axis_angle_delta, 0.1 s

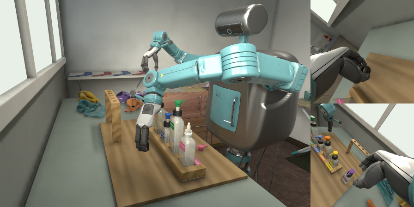R 391 -342 312, -6 19 -98, 95 32 0, 44, tips 15 17 124, 24 77 125, 6 76 126. L 585 176 131, 1 0 -100, -49 -87 0, 25, tips 15 -26 124, 24 -66 125, 6 -67 125. Base. Camera 749 745 447, -32 -90 -28, -94 33 2

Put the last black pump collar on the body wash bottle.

right position: 0.0 0.0 0.0; rotation: -0.34 -0.43 -0.84 0.2; gripper: 4.4; thumb: 0.0 0.0 0.0; middle: 0.0 0.0 0.0
left position: -4.2 0.8 3.7; rotation: 0.00 0.07 1.00 7.5; gripper: 1.1; thumb: 0.1 -1.9 -0.5; index: -0.1 0.8 -0.2; middle: 0.0 0.8 -0.3
base: 0.0 0.0 0.0
